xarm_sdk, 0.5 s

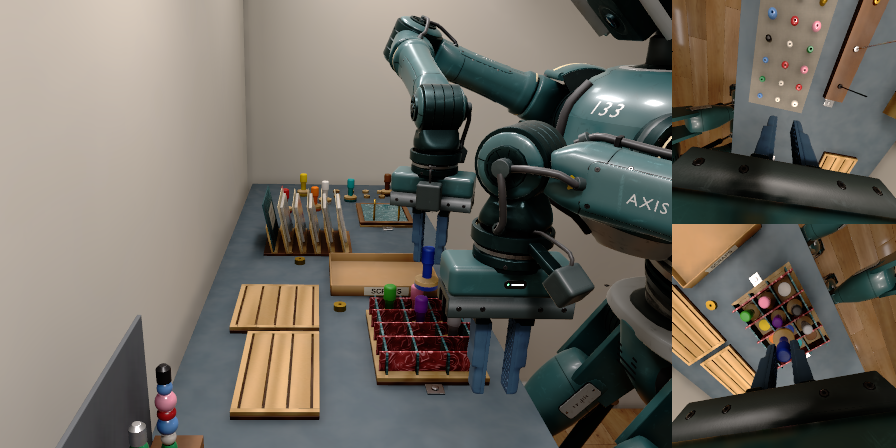R 340 45 153, -1 -1 -100, -95 32 0, 19. L 331 363 152, 1 0 -100, 100 1 1, 20. Base. Camera 495 853 466, -2 -95 -32, -100 2 2
right.set_servo_cartesian([339.5, 45.0, 152.8, 179.7, -0.5, -108.8])
right.set_gripper_position(144)
left.set_servo_cartesian([330.6, 363.4, 152.1, 179.6, 0.1, 90.7])
left.set_gripper_position(155)
base.move(0.0, 0.0, 0.0)

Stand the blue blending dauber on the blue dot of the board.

right.set_servo_cartesian([340.6, 66.9, 106.3, 179.7, -0.1, -108.8])
right.set_gripper_position(97)
left.set_servo_cartesian([330.6, 363.1, 152.2, 179.6, 0.1, 90.7])
base.move(-0.1, -0.2, 0.0)
